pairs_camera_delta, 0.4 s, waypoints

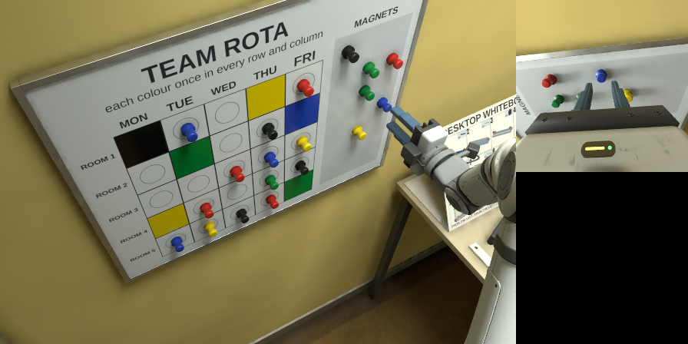R 298 -114 998, -46 -68 58, 3 63 77, 35. Camera 1880, -4 -63 -78

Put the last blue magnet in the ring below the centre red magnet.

position x=+5 y=-8 z=+6 rotation rx=+0.0 ry=+0.1 rz=+0.2
